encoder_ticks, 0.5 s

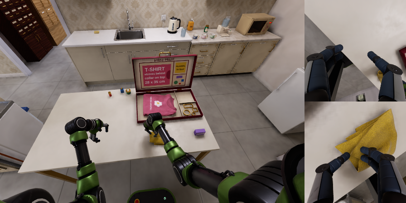R joints -18 17 70 18 -68 135, 547 -55 37, -13 -21 -97, -49 -84 25, 25, tips 0 -21 145, 12 20 146, -12 20 146. L joints 18 3 111 34 -90 129, 502 294 183, 0 0 -100, 76 -65 0, 59, tips 0 39 145, 12 -37 146, -12 -37 146. Torso joints 734. Base. Head -6 49. Camera 112 -7 937, 65 -7 -75, -10 -100 0
1838,2238,2849,2255,1273,3585,25,0,-21,145,12,20,146,-12,20,146,2254,2080,3312,2429,1022,3510,59,0,39,145,12,-37,146,-12,-37,146,734,0,0,2048,1984,2603

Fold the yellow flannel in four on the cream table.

1818,2272,2782,2195,1270,3634,26,0,-22,145,12,22,147,-12,21,147,2254,2080,3313,2430,1022,3510,59,0,39,145,12,-37,147,-12,-38,147,734,0,0,2048,1984,2603
